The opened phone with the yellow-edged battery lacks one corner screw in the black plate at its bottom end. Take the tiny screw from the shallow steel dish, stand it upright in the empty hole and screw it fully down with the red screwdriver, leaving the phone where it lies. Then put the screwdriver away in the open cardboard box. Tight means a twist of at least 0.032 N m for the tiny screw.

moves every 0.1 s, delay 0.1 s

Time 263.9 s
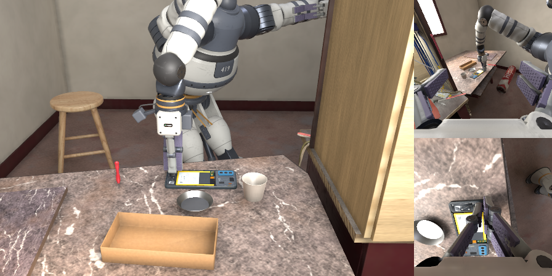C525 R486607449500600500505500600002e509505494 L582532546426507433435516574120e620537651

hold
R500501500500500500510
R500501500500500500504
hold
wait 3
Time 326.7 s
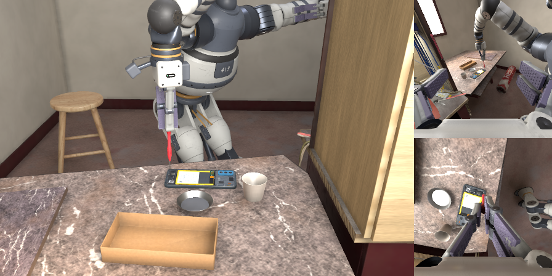C525 R484580449500600500471500596006e514498504 L582532546426507433435516574120e620537651

R500504500500501500500
R500503500500507500500e505505499
R500502500500516500500
R500502500500528500500
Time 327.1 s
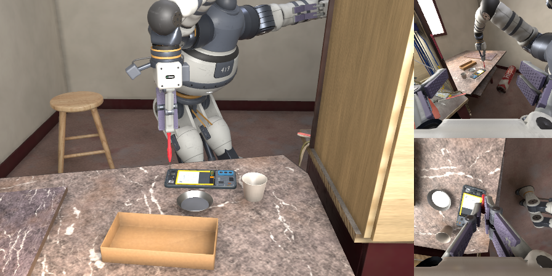C525 R484581449500600500476500597006e515499504 L582532546426507433435516574120e620537651

R500502500500537500500e511511498
R500502500500547500500
R500502500500553500500e514516497
R499502501500545500500
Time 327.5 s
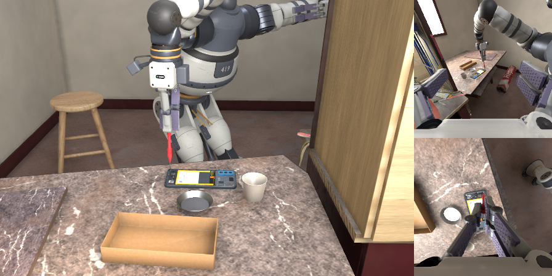C525 R484581449500600500527500596006e518503504 L582532546426507433435516574120e620537651

R499502501500532500500
R500500500500487500500
hold
hold
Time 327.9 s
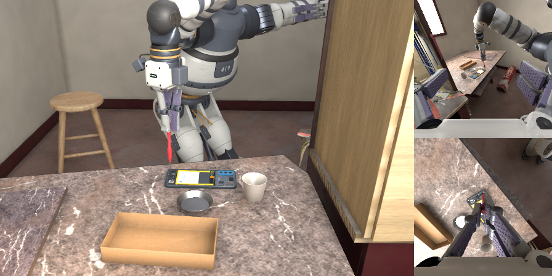C525 R484581449500600500544500590006e520505503 L582532546426507433435516574120e620537651

hold
hold
R500501499
R500502499501502500500
R500502499501508500500e504507497
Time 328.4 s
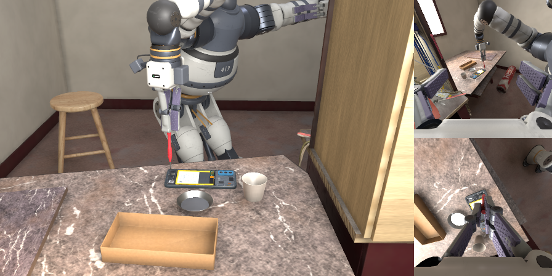C525 R484581449500600500539500592006e519504503 L582532546426507433435516574120e620537651

R500502500500516500500
R499502500500524500500
R499502500500529500500
R499502500500531500500
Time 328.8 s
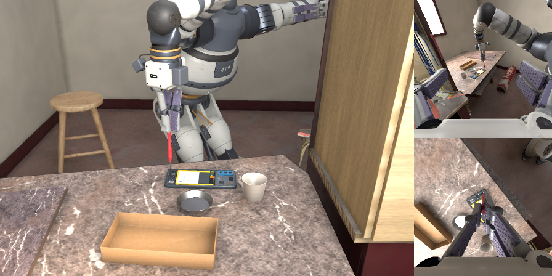C525 R484581449500600500555500584006e521506503 L582532546426507433435516574120e620537651

R500502501500532501500e508512498
R500502501501532501500
R500502501501532500500
R499502500500532500500
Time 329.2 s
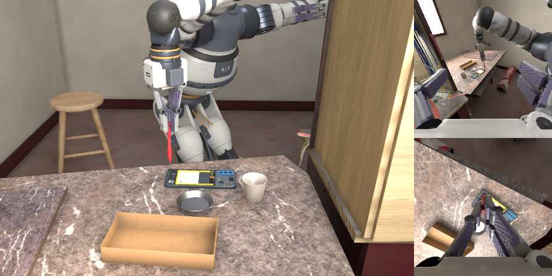C525 R484581449500600500584500555006e523509502 L582532546426507433435516574120e620537651

R499502501500530500500e505509498
R500502500500520500500
R500502500500510500500
R500502500500503500500
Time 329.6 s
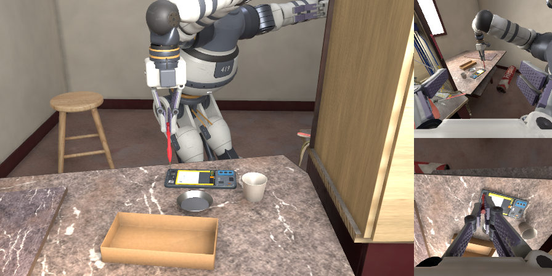C525 R484581450500600500598500521006e524511502 L582532546426507433435516574120e620537651

hold
hold
R500496500
R500490499
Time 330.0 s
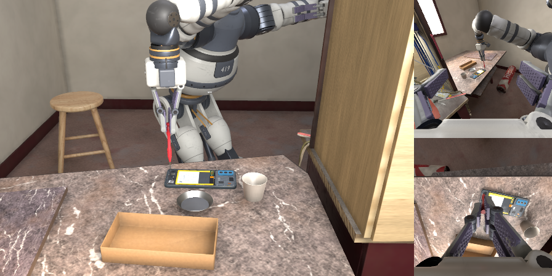C525 R484581450500600500598500519006e525512502 L582532546426507433435516574120e620537651

R500482497499500501500
R500478494498500503500
R500482482495500507500
R500489470491501512500e510514500
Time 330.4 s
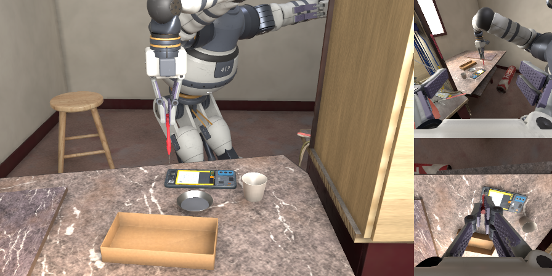C525 R484574448498600498598503519006e524509503 L582532546426507433435516574120e620537651

R500496463488501515500e514522499
R500499461487500516500
R500500461487500516500
R500500460487500516500
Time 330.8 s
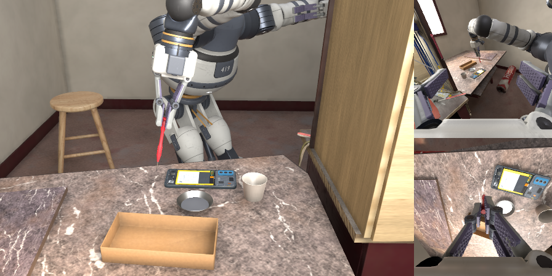C525 R484572434479596484596524516006e528516503 L582532546426507433435516574120e620537651

R501501460486500516500
R501502460486500516500
R501504460485499516500
R501506460485499515500e505535494
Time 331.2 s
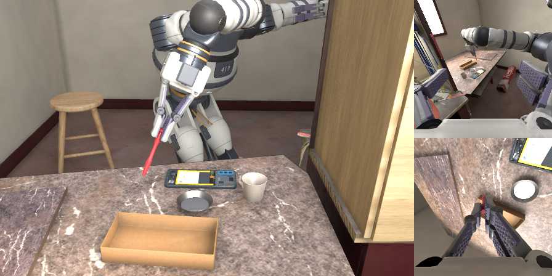C525 R484573419459586469588546510006e531525500 L582532546426507433435516574120e620537651

R502507461485498515500e503538492
R501509461486498515500
R501514461485497515500
R500518464486497513500
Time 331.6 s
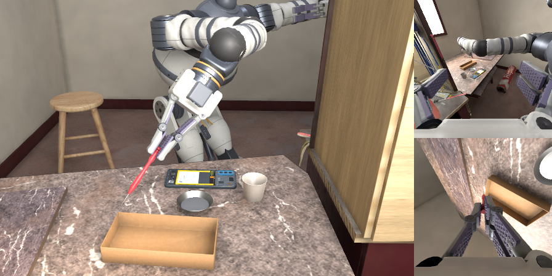C525 R484575404444569454577564502006e531539497 L582532546426507433435516574120e620536651

R500523474489497509500
R500525486494498505500
R500518495
hold
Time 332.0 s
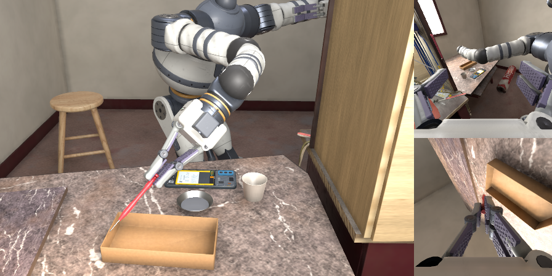C525 R485584395438557445570571495006e529552494 L582532546426507433435516574120e620536651

R500502500
hold
hold
R501505500503495505500
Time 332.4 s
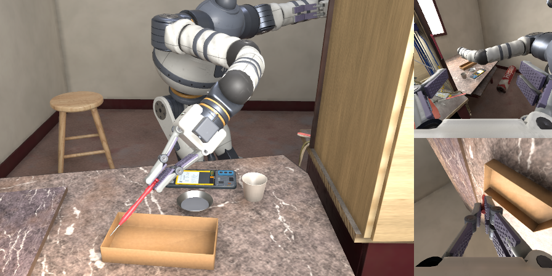C525 R485585395439556445570571495006e529553494 L582532546426507433435516574120e620536651

R501511500507491510500
R502515500510489513500
R501516500511489513500
R502517500510489512500e500513502
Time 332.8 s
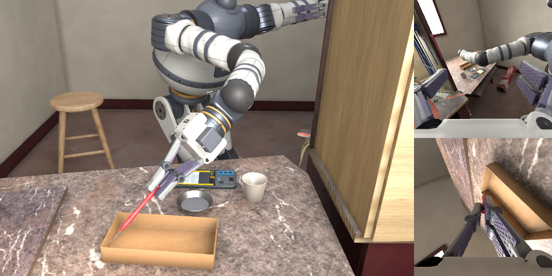C525 R485589395438554443560579510006e529555495 L582532546426507433435516574120e620536651

R501516500509490511500
R501513500507492509500
R501510500505494507500
R501507500503497504500
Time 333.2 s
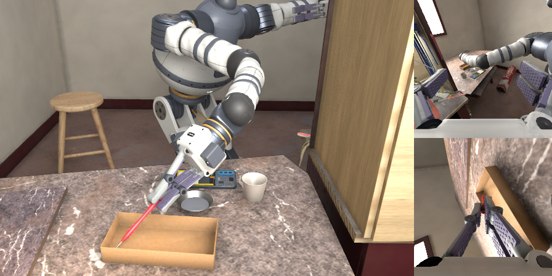C525 R486595395438552441546585526006e529559495 L582532546426507433435516574120e620536651

R501503500502499501518
hold
R500500500500500500500
hold
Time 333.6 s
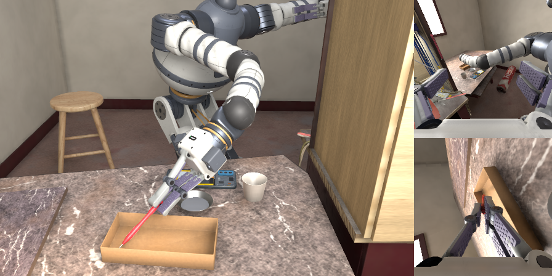C525 R486596395438552441544585529006e529560495 L582532546426507433435516574120e620536651

hold
hold
R500500499501500499500
R502499496504498498500
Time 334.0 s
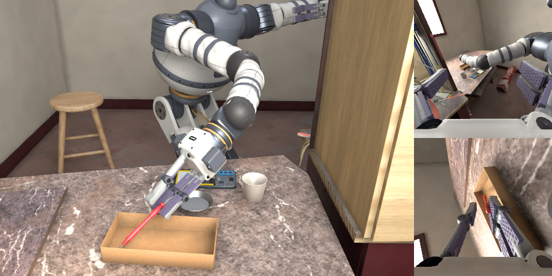C525 R486596395438551441544585529024e529560496 L582532546426507433435516574120e620536651

R505499493508497498500
R508500490511496497500
R511502488511495495500
R512504487510494493500
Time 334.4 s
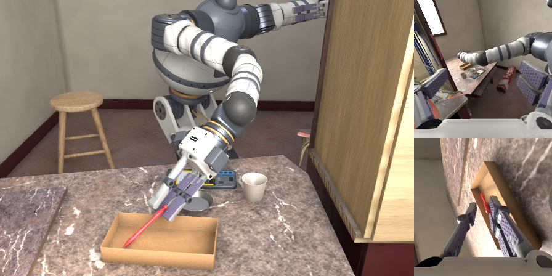C525 R488596392441560445545580539024e526556492 L582532546426507433435516574120e620536651

R513506487508493493500
R513507488507492493500
R513509489506491494500
R514510493506491494500
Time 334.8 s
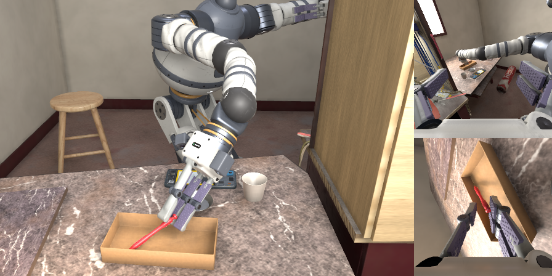C525 R493598387452570447547571552024e519551485 L582532546426507433435516574120e620536651

R514510497505491495500
R513507500504493496500
R512504502503495497500
R508502502
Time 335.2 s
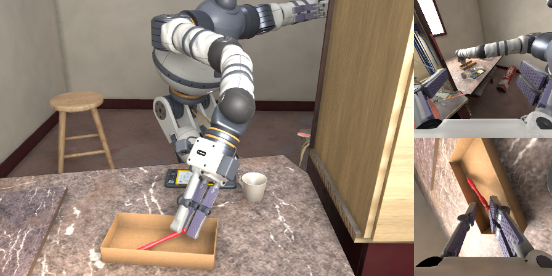C525 R498602386461576448545565561024e517550483 L582532546426507433435516574120e620536651

hold
hold
hold
R501492502
R502484504
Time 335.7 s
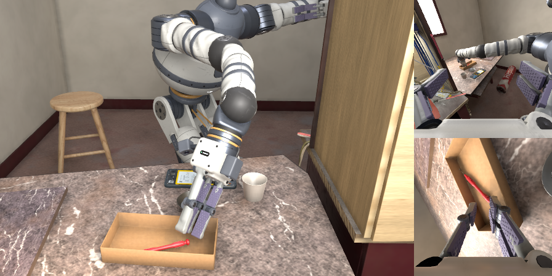C525 R499602387463577448545564562024e517549483 L582532546426507433435516574120e620536651

R504473506e511488508
R506467509e513484510
R511461515501500500500
R516459521502501499500
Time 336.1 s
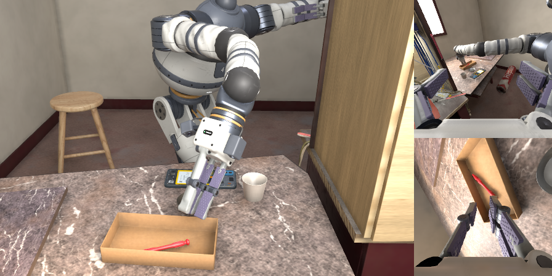C525 R501591389463577448545564562024e521544486 L582532546426507433435516574120e620537651

R519460526503501498500
R520462527504501498500
R517468525504500498500
R513475520
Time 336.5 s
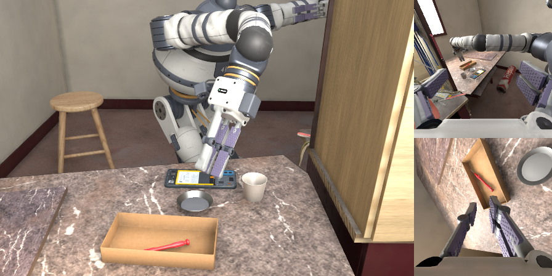C525 R508576399465580451547560564024e528533494 L582532546426507433435516574120e620537651

R508485512
R504493504501501500500
hold
hold
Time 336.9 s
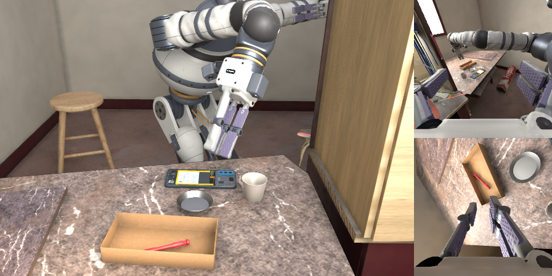C525 R511571403466581452548559565024e530529498 L582532546426507433435516574120e620537651

hold
hold
hold
hold
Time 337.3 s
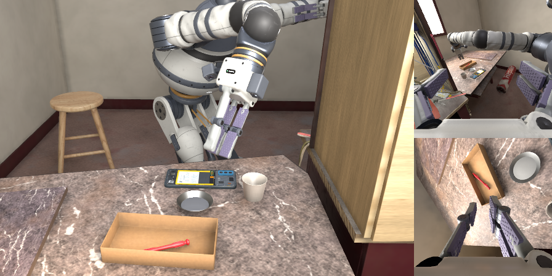C525 R511571403466581452548559565024e530529498 L582532546426507433435516574120e620537651

hold
hold
hold
hold
